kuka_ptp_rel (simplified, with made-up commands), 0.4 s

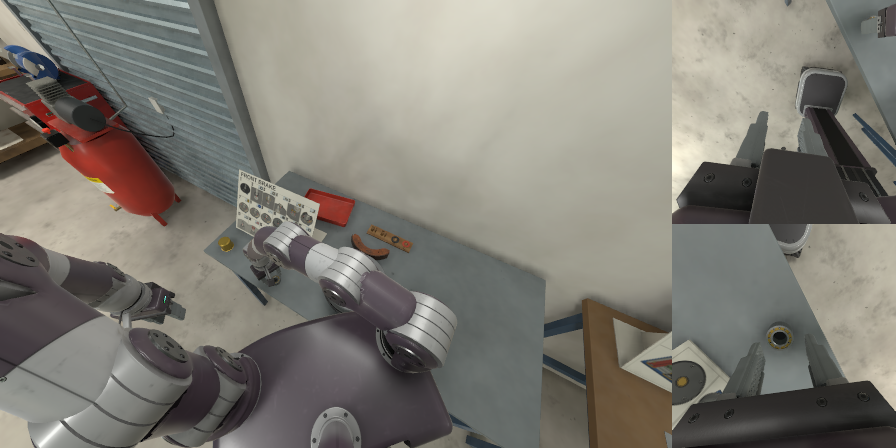R joints -42 80 8 57 -1 36 17, 435 148 58, 0 -1 -100, -42 91 -1, 51. L joints 40 2 26 125 1 27 -44, 265 362 318, 1 0 -100, -6 -100 0, 40. Torso joints 921. Base. Camera 14 -15 928, 57 -15 -81, -25 -97 0

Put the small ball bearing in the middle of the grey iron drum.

R: PTP_REL {A1 0.15, A2 0.73, A3 -0.07, A4 -0.63, A5 0.20, A6 -0.17, A7 -0.32}
L: PTP_REL {A1 0.03, A2 0.06, A3 -0.02, A4 -0.07, A5 0.01, A6 0.05, A7 -0.04}
